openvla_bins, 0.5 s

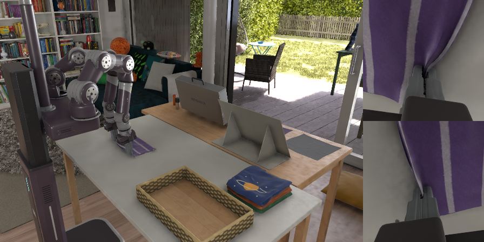R -290 169 1658, 10 86 50, 77 -38 51, 3. L -406 107 1823, 8 89 44, -77 34 -54, 7. Base. Camera 1602, 0 -93 -38

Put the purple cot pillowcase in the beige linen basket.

128 128 128 128 128 128 0 132 127 130 128 128 127 21 128 128 128
